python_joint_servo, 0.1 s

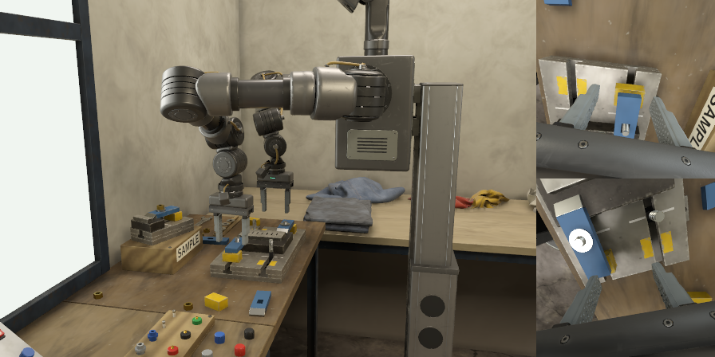R joints 92 18 -119 129 -66 -15 111, 362 -154 114, 0 0 -100, 100 -7 0, 66. L joints 93 19 -119 120 -64 -11 -89, 409 151 110, 1 0 -100, 99 -11 1, 66. Torso joints 861. Base. Camera -6 1362 542, 24 -95 -21, -97 -25 -1
right.servo_j([1.609, 0.318, -2.069, 2.251, -1.159, -0.266, 1.935])
right.gripper.move(0.066)
left.servo_j([1.627, 0.332, -2.080, 2.087, -1.111, -0.195, -1.554])
left.gripper.move(0.066)
torso.move(0.861)
base.move(0.000, 0.000, 0.000)

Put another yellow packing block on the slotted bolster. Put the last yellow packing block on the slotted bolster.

right.servo_j([1.594, 0.447, -2.086, 2.159, -1.129, -0.251, 1.766])
right.gripper.move(0.068)
left.servo_j([1.606, 0.474, -2.136, 2.124, -1.074, -0.255, -1.761])
